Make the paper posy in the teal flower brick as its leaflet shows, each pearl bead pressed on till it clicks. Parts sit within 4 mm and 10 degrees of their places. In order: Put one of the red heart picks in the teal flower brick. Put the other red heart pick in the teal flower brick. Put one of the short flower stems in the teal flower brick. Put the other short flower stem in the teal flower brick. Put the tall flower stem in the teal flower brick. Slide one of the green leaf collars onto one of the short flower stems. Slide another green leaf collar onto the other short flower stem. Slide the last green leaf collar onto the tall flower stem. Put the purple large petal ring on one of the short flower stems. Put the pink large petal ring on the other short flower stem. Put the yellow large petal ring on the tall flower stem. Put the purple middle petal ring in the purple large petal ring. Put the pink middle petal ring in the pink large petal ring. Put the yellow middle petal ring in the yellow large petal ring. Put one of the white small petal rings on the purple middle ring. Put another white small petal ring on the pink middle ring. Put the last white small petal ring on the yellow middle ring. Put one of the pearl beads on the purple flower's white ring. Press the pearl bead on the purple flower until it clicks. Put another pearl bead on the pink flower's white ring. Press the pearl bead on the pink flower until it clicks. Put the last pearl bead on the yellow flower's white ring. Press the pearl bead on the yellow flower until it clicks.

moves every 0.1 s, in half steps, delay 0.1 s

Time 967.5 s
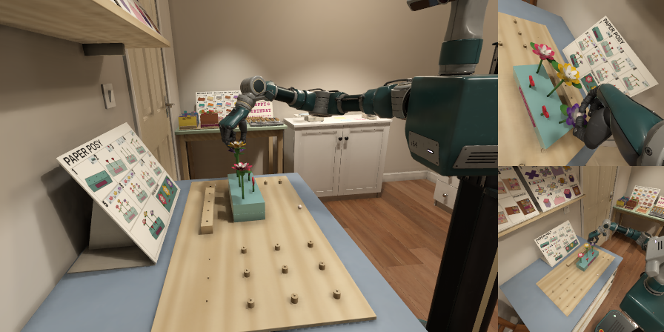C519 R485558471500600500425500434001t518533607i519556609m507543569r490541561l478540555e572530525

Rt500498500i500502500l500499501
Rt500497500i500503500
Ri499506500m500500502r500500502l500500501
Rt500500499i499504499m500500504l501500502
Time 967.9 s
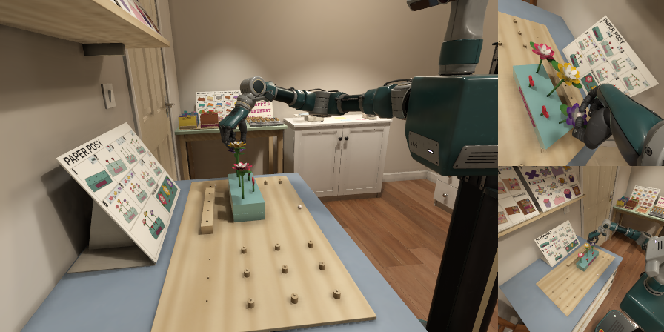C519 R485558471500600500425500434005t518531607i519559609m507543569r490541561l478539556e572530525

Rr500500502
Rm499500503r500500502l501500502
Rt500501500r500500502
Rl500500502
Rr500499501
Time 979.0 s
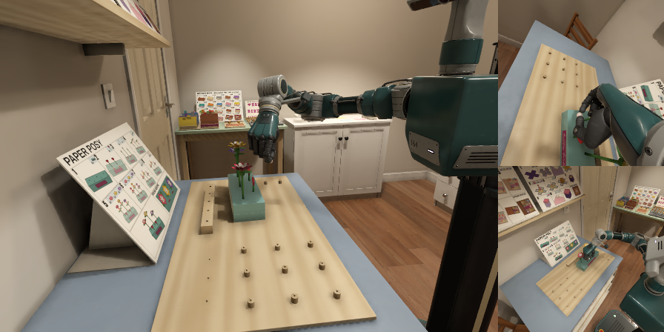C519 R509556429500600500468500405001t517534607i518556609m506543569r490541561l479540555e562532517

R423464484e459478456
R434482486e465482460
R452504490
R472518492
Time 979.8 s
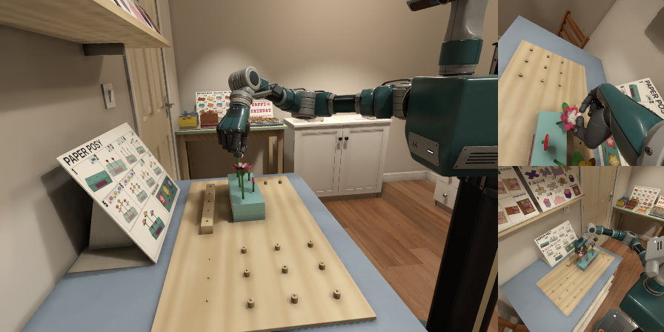C519 R491552426500600500468500405001t517534607i518556609m506543569r490541561l479540555e551528505

R503520495499500502500
R503520495
R504512498
R501508498
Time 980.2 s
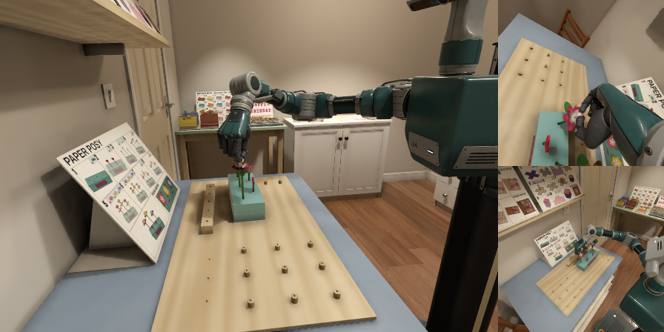C519 R491556425499600500468499405001t517534607i518556609m506543569r490541561l479540555e552530505

R501508498
R501510498
R503508499t500502499i500498498
R503504499t500501500i500499500
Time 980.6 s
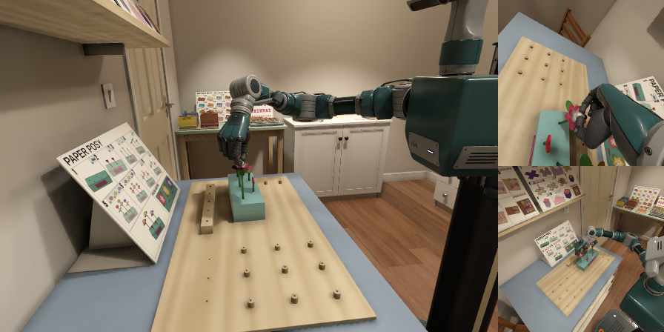C519 R491558425500600499468499405001t517534607i518556608m506543569r490541561l479540555e552531505

R502500497t500499500i500501500
Rt500498500i500502500
Rt500497500i500503500
Ri499505500m500500502r500500502l500500502
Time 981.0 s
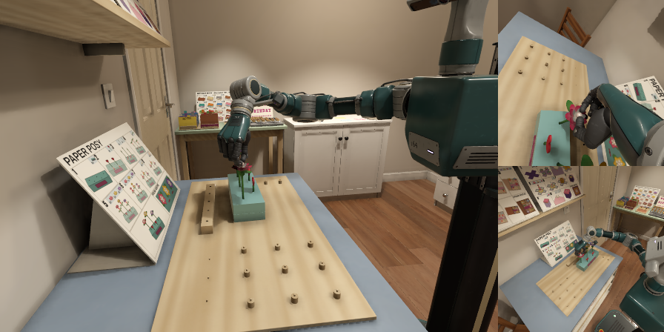C519 R491558425499600499468499405004t517532607i518558608m506543569r490541561l479540555e552531505

Rt501500500r500499503
Rt500501500m500500502r500499503
Rm500500502l500500502
Ri500500499m500500502r500500502
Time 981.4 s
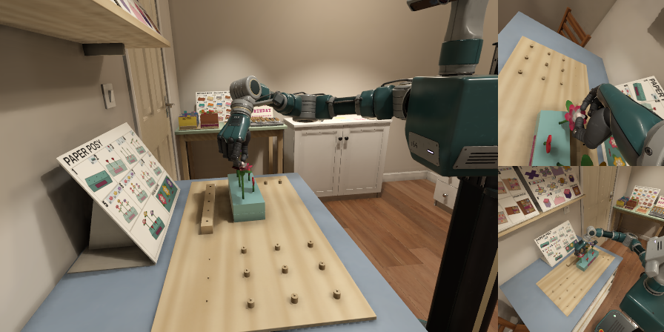C519 R491558425499600499468499405006t517532607i518562609m507543571r490540564l479540558e552531505

Rm500500502
Rm500500502l500499501
hold
R503498499
R503492502
R504484505503500499500t500503499i500497500
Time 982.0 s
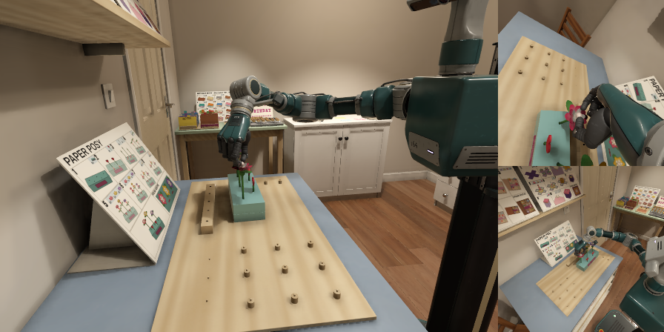C519 R491558425499600500468499405006t517532607i518562608m507543574r490540566l478539559e552531505

R503486502t500505499i500495500
Rt500504500
Ri500495500
Rt500501500i500495500
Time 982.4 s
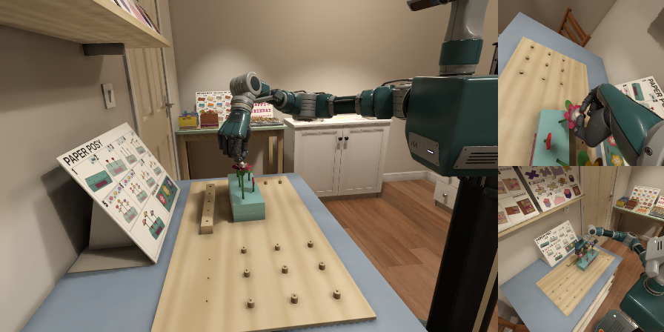C519 R491556426500600501468500405000t517536606i518558608m507543574r490540566l478539559e552530505

Rt500501500i500495500
Rt500502500i500496500
Rt500503500i500497500
Rt500504500
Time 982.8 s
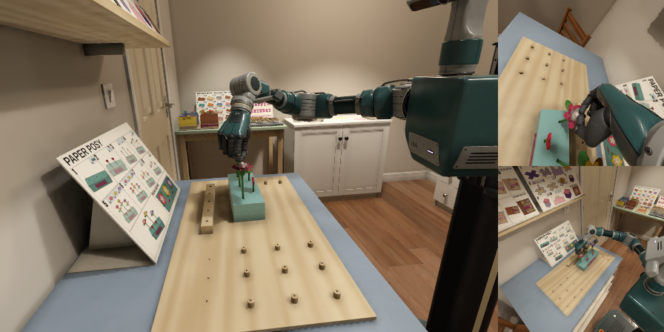C519 R491556426500600501468501405000t517538607i519552608m507543574r490540566l478539559e552530505

R501506498t500504500
R501510498t501501499i501497498
R501514498t501503498i501495497m500500497r500500497l501500497
R504514498t501505496i501494496
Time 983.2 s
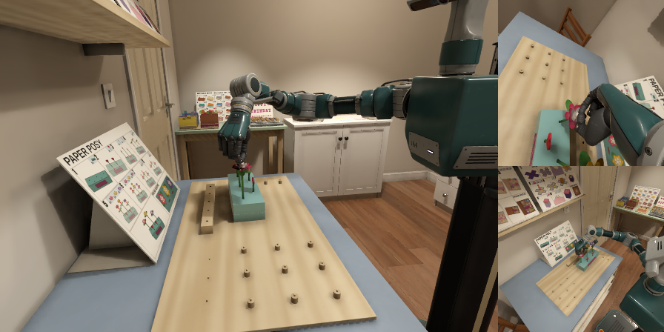C519 R491557426500600501468500405000t517540607i519552608m507543574r490540566l478539559e552530505

R504518498t502514492i503488492m500500497r500500497
R501522498t503520486i504482486m500500497r500500497l500500498
R500526500t503521487m500500497l500500498
R500528500m500500497r500500497l501501498
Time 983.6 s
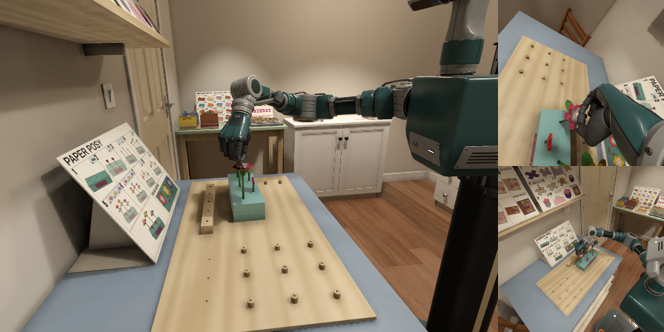C519 R491558426499600500468500405000t518540605i520550606m507543570r491540562l479539556e552531505

Rm500500497r500500497l501501498
R503526499m500500497l500501498
R503518499m500500497r499501498l500500498
R503510499m500501498l500501498
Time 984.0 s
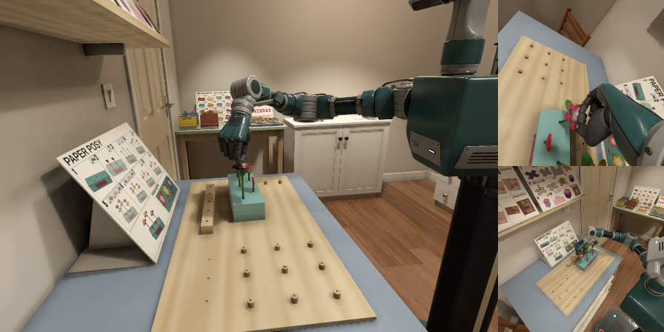C519 R491558426499600500468499405000t518540605i520551606m507543565r491540558l479540553e552531505

R503504499m500501498r500501498
R504498498r500501499l500501499
Rm500501499r500501499
R504500498i504481486r499501499
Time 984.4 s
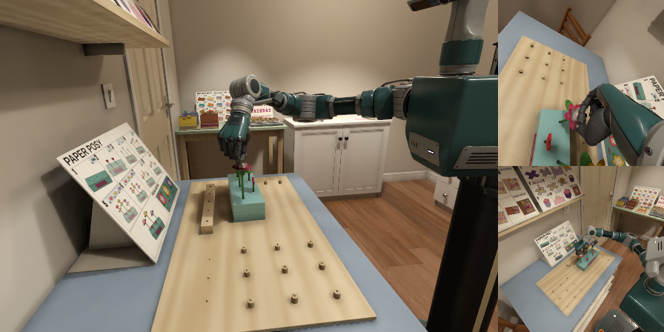C519 R491557426500600500468500405000t517541606i520551607m507544563r490541557l479541551e552531505

Rr500501499
Rt503520485
Rr500501500
R501500498t504520485
R501498498
R501496498
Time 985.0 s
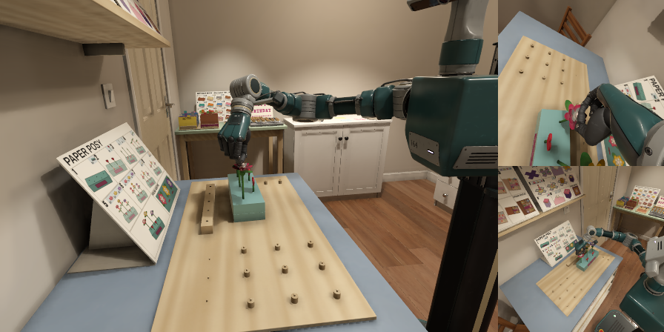C519 R491557426500600501468501405000t517541606i520550607m507545563r490543556l478542551e552531505

R501494498
R502492497t503519486i504483486
R502488497t502511492i502491492m500499504r500498502l500499501
R504486498t501498499i500504498m499500507r500499504l501498506
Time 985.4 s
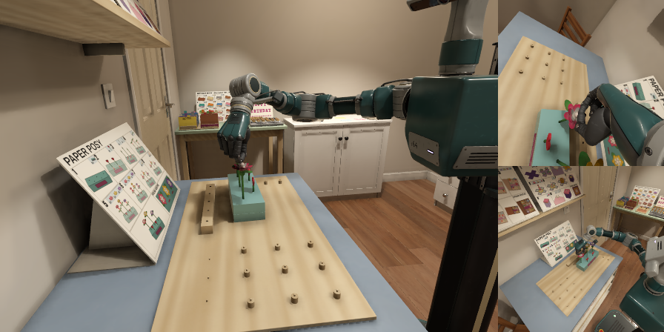C519 R491556426500600501468501405000t517541606i520550607m507545563r490543556l478542551e552530505

Rt500492500i498511500m499500507r500498508l501498505
Rt500491501m500500504r500499505l500499503
R501500498i499507502m500500502l500500502
Rm500500502r500500502l500500502
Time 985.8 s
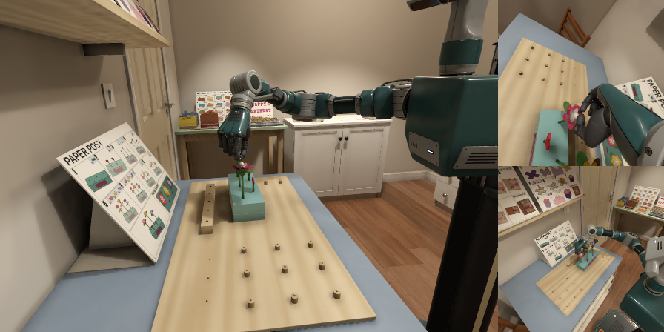C519 R491554426500600501468501405004t517534606i518560607m506544570r490540563l479539556e552530505

R498496496m500500502
R492484493m500500502r500500502l500500502
R476476493498504499500t500496500i499504500
R452474494498512496500m500500501r500500501e478478470
